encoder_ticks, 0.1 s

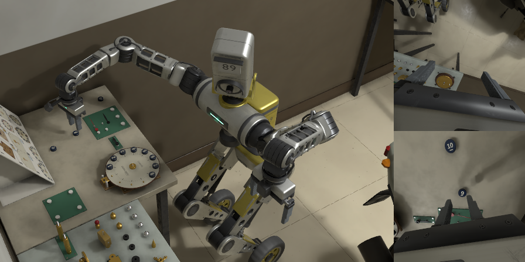R joints 120 60 -119 78 -75 90 5, 480 -417 59, 0 1 -100, 17 -99 -1, 35. L joints 0 143 4 67 140 -111 -11, 325 466 334, 0 0 -100, 0 100 0, 110. Torso joints 234. Base. Camera 1021 1009 1469, -45 -55 -70, -78 62 1
3410,2733,696,2938,1194,3078,2103,35,2051,3673,2094,2808,3640,787,1918,110,234,0,0,2048

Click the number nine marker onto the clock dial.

3384,2738,692,2929,1182,3050,2088,35,2051,3673,2094,2809,3639,787,1919,110,234,0,0,2048
